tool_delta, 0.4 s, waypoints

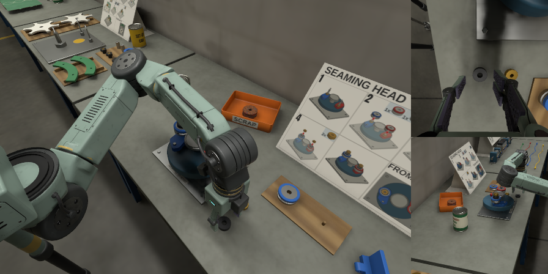R 39 544 254, 0 100 0, 75 0 67, 57. Base. Camera 596, -1 72 70, 100 2 0

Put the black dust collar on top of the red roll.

R500501531500500500501
